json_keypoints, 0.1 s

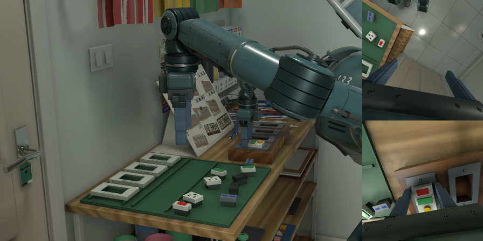R 310 -498 879, 1 1 -100, -26 -96 -1, 56. L 462 207 1122, 0 0 -100, 0 100 0, 110. Base. Camera 373 1166 1396, 9 -96 -26, -100 -9 -3
{"right": {"points": [309.2, -498.6, 999.4, 320.1, -461.0, 879.8, 300.1, -534.0, 879.0]}, "left": {"points": [462.0, 207.0, 1242.3, 462.0, 272.0, 1122.3, 462.0, 142.0, 1122.3]}, "base": [0.0, 0.0, 0.000]}

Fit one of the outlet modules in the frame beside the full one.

{"right": {"points": [309.2, -498.3, 1001.0, 320.4, -460.3, 881.3, 299.9, -534.8, 880.7]}, "left": {"points": [461.9, 207.1, 1242.5, 461.9, 272.1, 1122.4, 462.0, 142.1, 1122.5]}, "base": [-0.1, 0.0, 0.000]}
